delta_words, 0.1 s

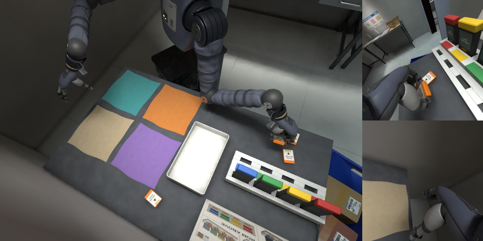R -512 691 531, 0 100 0, -88 0 -48, 96, tips 15 -12 123, 21 106 124, 4 106 125, -13 107 122, -28 104 102. L 369 788 318, -8 98 -17, -92 -1 38, 25, tips 15 -19 124, 14 -75 125, 6 -45 63, -10 -43 56, -22 -42 51. Base. Camera 891, -5 88 48, 100 6 0

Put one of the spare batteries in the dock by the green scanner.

R right 0 L left 7 up 7 near 14 tipnear 7 cw 1 tipleft 3 close 15t501481496i502519496m500500500r500500500l500500500 B500500500
